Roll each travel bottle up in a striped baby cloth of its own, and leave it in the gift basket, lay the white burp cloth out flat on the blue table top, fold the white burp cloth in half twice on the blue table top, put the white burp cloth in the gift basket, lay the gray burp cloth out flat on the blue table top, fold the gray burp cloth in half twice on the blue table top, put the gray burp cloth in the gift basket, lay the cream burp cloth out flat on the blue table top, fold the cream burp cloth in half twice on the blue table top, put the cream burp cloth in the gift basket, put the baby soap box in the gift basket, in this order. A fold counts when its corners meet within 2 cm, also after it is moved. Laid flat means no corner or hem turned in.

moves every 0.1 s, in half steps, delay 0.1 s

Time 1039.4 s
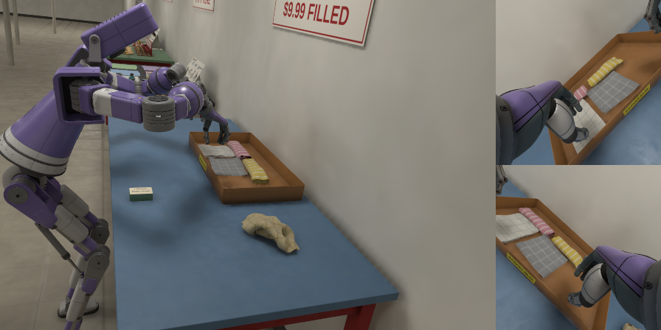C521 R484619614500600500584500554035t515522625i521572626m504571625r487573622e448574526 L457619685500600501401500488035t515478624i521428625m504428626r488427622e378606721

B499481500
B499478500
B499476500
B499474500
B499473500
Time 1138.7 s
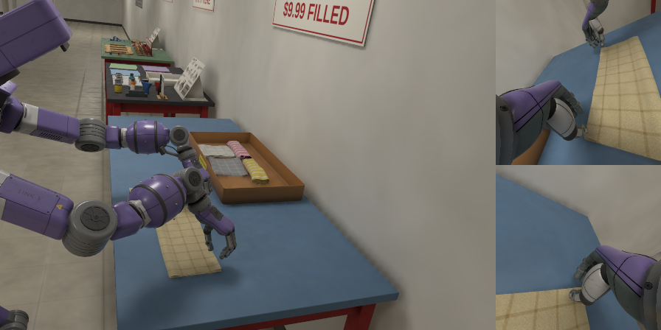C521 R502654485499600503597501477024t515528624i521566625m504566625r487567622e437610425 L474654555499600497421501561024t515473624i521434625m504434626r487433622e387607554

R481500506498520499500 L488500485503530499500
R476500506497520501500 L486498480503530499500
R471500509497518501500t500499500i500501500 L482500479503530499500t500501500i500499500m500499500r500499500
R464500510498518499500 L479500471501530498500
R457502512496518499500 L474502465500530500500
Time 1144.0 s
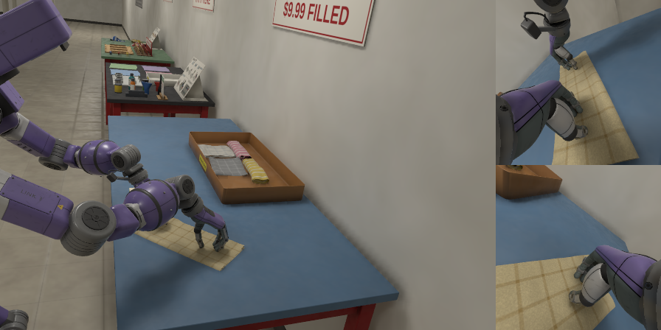C521 R495663502500600499596500529023t515528624i521566625m504566625r487565622e434613429 L446663524500600500403500526027t515474625i521432625m504432625r487431622e356630559

R503502510500488500500t500505499i500497499r500497500 L492504487499488502500t501502500
R503502514500480500500t500499500m500500501r500498500 L490504479500480500500
R505502517502478501500t500497501i500501501 L489504477500478500500
R505502517502478501500t500497501i500502501 L490504475500478500500m500499501
R502502518500478500500t500496501i500503501m500503501r500503500 L491504478500478500500i500498501
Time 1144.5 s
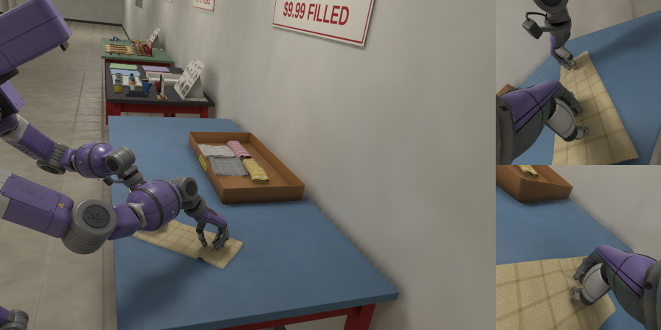C521 R496663505500600500590500544017t515531623i521563624m504564625r487561622e435612430 L444663520500600500401500510028t515475624i521432625m504432625r487431622e355633555

R502502518500480500500t500495501i500505501m500504501r500507500 L492504476499480502500m500499500
R499502519500478500500t500495501m500504501r500507500 L492504476499478502500t500501500
R500502517500478500500t500496501i501504501m500504501 L494506476500478500500i500499500
R500502517500480500500m500503500 L494506476500480500500t500499500
R498502518500480500500t500496500i501504500m500503500 L494504475499480502500
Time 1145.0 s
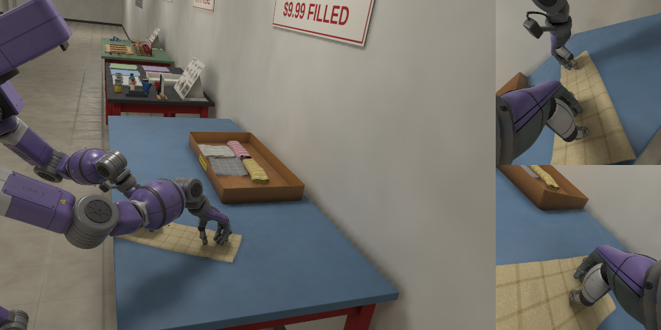C521 R496663510501600500580500560026t514526624i521567625m504568625r487569622e435611433 L443663514501600500400501491029t515476624i521431626m504431625r487431622e356638549

R496504518499478502500t501497500 L496504475499478502500t500499500
R496502518501478503500 L496504475499478502500
R496502518502478501500t501497501i500503501 L497504473499478502500
R496502518500478500500t501499500r500499500 L499504474502478501500
R494502517500478500500t501506499i499498500m500499500r500496500 L499504474502480501500
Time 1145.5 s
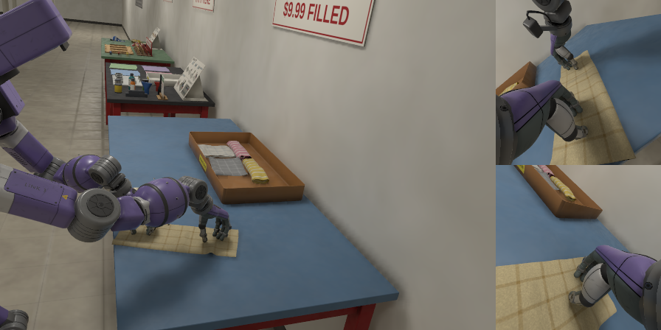C521 R495663514500600500566500575030t515524624i521569625m504569625r487569622e435609437 L442663508500600500404500472029t515475624i521431626m504431625r487431622e360642541

R494504517500478500500t501512497i500494498m500497499r500495500 L499504474499480502500
R492502516500480500500t501512497m500496499 L500504477499478502500
R492502516500482500500t500506499i500497500 L502504477500480500500
R493500512500484500500t500499501i500501501m500500501r500499500 L501504479500482500500i501500499
R494500511500486500500t499496502r500498500 L500506483499486502500
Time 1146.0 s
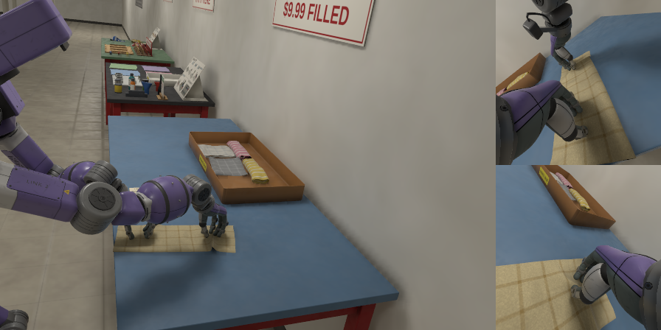C521 R493663518500600500552500585014t516535622i521563624m504565624r487564622e434607441 L442663502501600500411500455029t515475624i521431625m504431625r487431622e363644532

R495502507500490500500m500500501 L500504487501490503500
R497502503500494500500t499497501r500498500 Lt500501500
R499502502m500499500r500498500 L501504496500498500500
Li500500501
Lt501501500
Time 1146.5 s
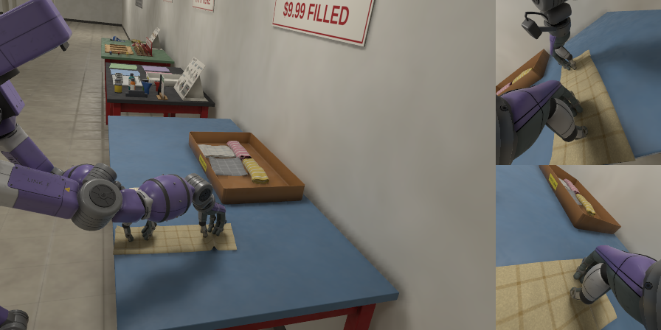C521 R493663519500600500548500588017t515532624i521564625m504564625r487560622e433606443 L442663501500600500413500451028t514475624i522432625m504431625r487431622e365645530

Rt500498501 Lt501496499i499500500m500501500r500504500
R500498500i500501501m500501501r500501500 L498500499t501496500
R500490500t500496501i500502501m500502501r500504500 L498492499t500499500i500499500r500501500
R500480500t500493500i500504500m500504500r500508500 L500480500t500503500m500499500r500496500
R500468500t500494500i500504500m500504500r500509500 L502470501t500504500m500498500
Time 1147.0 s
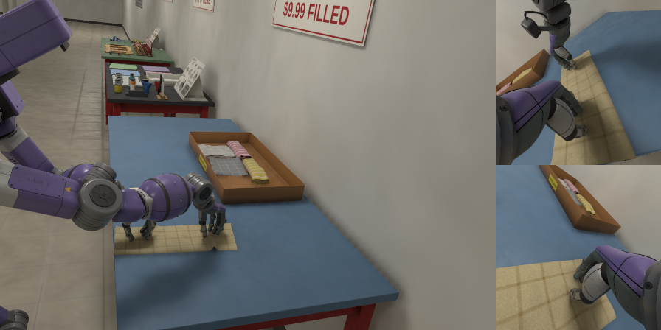C521 R493661519500600500548500588024t515528624i521567625m504566625r487564622e434606442 L442661501500600500413500451027t515473624i521431625m504432625r487433622e365644530

R496460492502502501500m500504500 L499466504500502500500t500505500i500498500m500497500r500495500
R490456481502504501500t500497500i500503500m500503500r500504500 L495466507501504498500
R481464472502508501500t500497500i500503500m500503500r500503500 L492472510501506498500i500497500m500497500r500497500
R475472463502510501500 L490478516501508498500
R471480457502510501500t500498500m500502500 L489484517499510496500t500502500i500498500m500498500
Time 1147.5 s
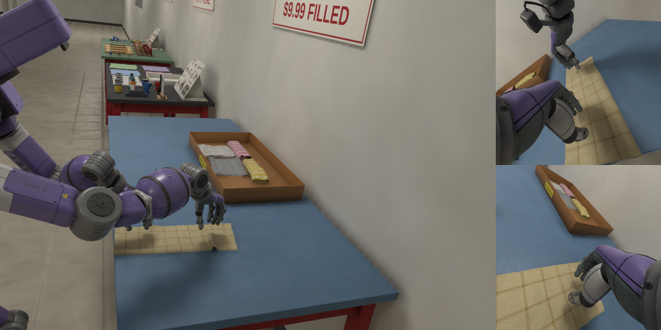C521 R489651514500600501552499585034t515522624i521572625m504572625r487573622e437608430 L441653503501600500411501454035t515478624i521428625m504428625r487427622e366643532

R469482457502510501500i500501500 L488488517499510496500
R469486457502512501500t500498500i500501500r500501500 L487492519499510496500i500499500m500499500r500499500
R470488455503512499500 L487494519501510498500
R468492454503512499500i500501500m500501500r500501500e497510439 L487494519501510496500t500502500i500499500m500499500r500498500
R468494454502512501500 L487496519499512496500
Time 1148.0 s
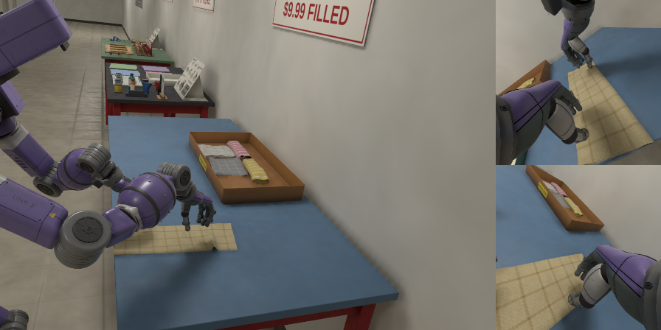C521 R481647502502600504561496579038t515520624i521573625m504573625r487574622e436612413 L438651508505600500407505463038t515480624i521426625m504426625r487426622e361642539

R470494455502512501500t500499500i500501500r500501500 L486496521499512496500i500498500m500499500
R469496457502510501500 L486498521501510498500i500499500m500499500
R470496455502510501500i500501500m500501500r500501500 L489498519501510496500i500499500m500499500r500499500
R468500454502512501500 L489498517499510496500m500499500
R471498457502512501500t501499500i500501500 L488498517499510496500t500501500i500499500m500499500e474490531
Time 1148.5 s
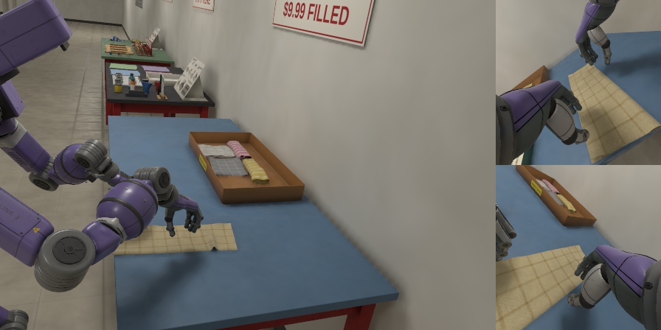C521 R473646490502600506569494572040t514520624i521574625m504574625r487575622e433615399 L434650513509600499404508473041t515481624i521425625m504425625r487424622e353641545

R475500463502510501500 L488500517501510498500
R479500471502508501500t500499500 L491500514501508498500
R485500477 L495500509
R490500486500502500500 L496500505498502499500
hold
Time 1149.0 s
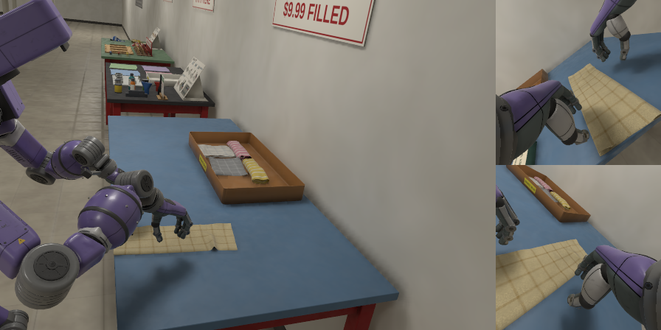C521 R468646483503600507573493568041t515519624i521575625m504575625r487575622e430617391 L432650515511599499403510478043t514482624i521424625m504424625r487424622e349639550

hold
hold
R492502499m500501500r500501500 L498502499503502499500r500499500
R482502496500502500500t500499500i500501500 L494502498t501501500i500499500m500499500
R472504494501502498500 L489502496501502498500
R464504493t500499500i500501500m500501500r500501500 L485502495501504498500t500502500m500499500r501499500
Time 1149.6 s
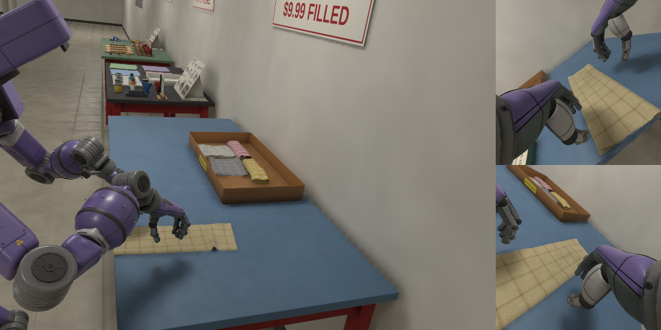C521 R465646482503600507574493567042t515518624i521575625m504575625r487576622e429618390 L432650515511599499403511480043t515482624i521424625m504424625r487423622e347639551

R452506491501502496500t500499500 L483502494501504496500
R447508489501502496500t500499500i500501500m500501500r500502500e484508479 L481502493502506494500i500499500m500499500r500499500
R443510488504502495500t500499500e482510479 L479506492502506494500
R444510490504502495500t500498500i500502500m500502500 L481506495502504494500t500501500i500499500m500499500r500499500
R444512490505502493500 L479508494503504492500
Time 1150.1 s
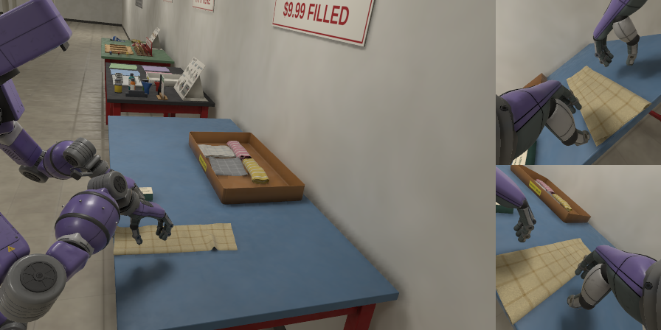C521 R452648480507599509575488565045t515517624i521577625m504577626r487578622e425621385 L427651514515599500402515484046t515484624i521423625m504422625r487422622e341639552

R446512491503502491500t500498500i500502500r500502500 L481508493503506491500t500502500i500498500m500499500r500498500
R444516490505502491500 L479512492502506488500m500499500
R443518492508502490500t500498500i500502500m500502500r500503500 L479512492503506486500i500498500m500498500r500498500
R448522496510502484500 L481514493504506482500
R453524500513504481500t500498500 L485518495503506480500t500501500
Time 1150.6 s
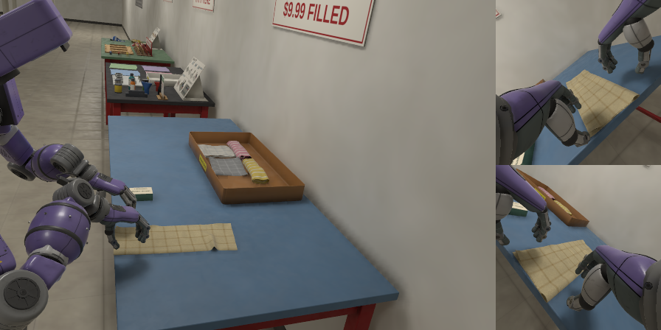C521 R438652478516598515575478563050t515515624i521579625m503579626r487580622e416628380 L422653512526597502404526490050t515486624i521420625m504420625r488420622e329639553

R464526504514504479500i500501500e456528486 L489522496504506478500m500499500
R474526508516504480500m501501500 L492522497503506475500t500501500i500499500r500499500
R485526507516502480500 L494522498503504475500
R487526506516502480500m500501500 L494524498503502475500t500501500
R490524505516502478500 L497522497500502477500
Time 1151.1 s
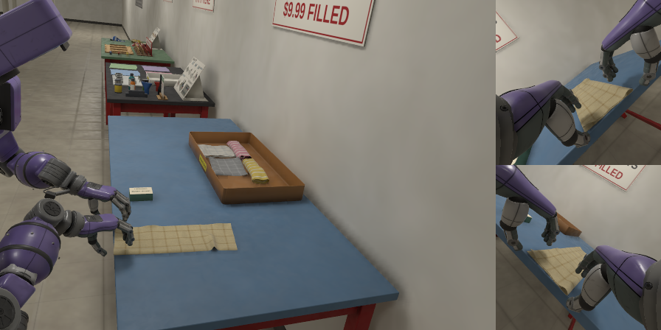C521 R431658480534590527571457556052t515513624i521580625m504581626r487581622e404635377 L420659511546589503411546495052t515487624i521419625m504419625r488419622e313637551

R490524505516502478500 L497522497500502477500
R492520504515502482500 L498520499501502479500
R495518502512502483500 L498518499501502481500
R497514503509500486500 L498514499501500485500
R497510503507500492500 L499510497499500491500e485506477
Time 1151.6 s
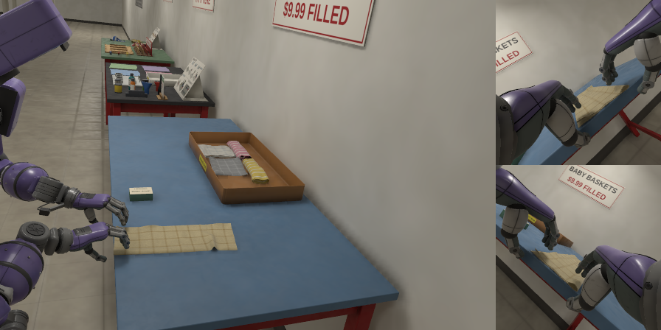C521 R429664481550578538562438548053t515513624i521581625m504581626r487581622e395638375 L420664511563578503422563497053t515487624i521419625m504419625r488419622e303639542

L500506500499500496500e493504491
Le499502497
hold
hold
R500504500 L500504500
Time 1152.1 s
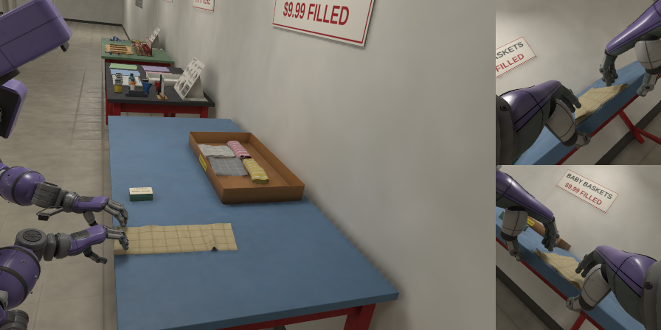C521 R429664481551577539561436546053t515513624i521581625m504581626r487581622e395639375 L420664511564577502423564497053t515487624i521419625m504419625r488419622e302640541

R500508500 L500508500
R500510500501500498500 L498510499
R500510500e504498501 L499510497
R500510500 L501510498
R502510501 L500510500
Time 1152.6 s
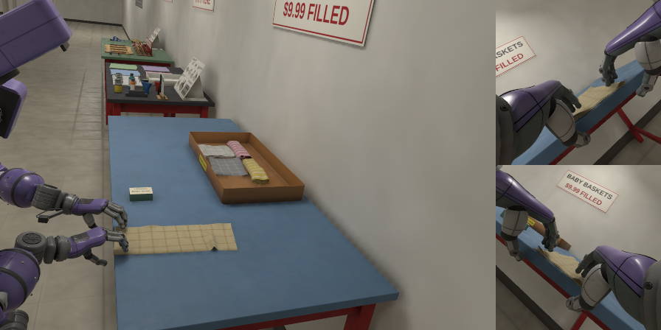C521 R429667481551576539561435546053t515513624i521581625m504581626r487581622e395639375 L420667510564577502423564497053t515487624i521419625m504419625r488419622e302640539

R500512500 L500510500
R500510500 L500508500
hold
hold
hold
